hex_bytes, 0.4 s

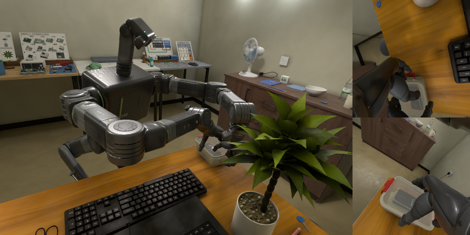R 188 477 722, 2 99 16, 88 -9 47, 96, tips 15 -14 122, 21 105 124, 3 100 126, -13 101 122, -28 94 107. L 208 466 625, -44 75 50, -65 -65 39, 38, tips 15 -10 124, 15 -84 126, 6 -44 75, -10 -40 66, -22 -39 60. Base. Camera 535, 2 43 90, 100 -6 0

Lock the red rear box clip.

8008008008008008001958008008008048167F880080080080080080080D7EE80380788A77888A9544C39B3800800800800800800800800800800800800800800800800800800
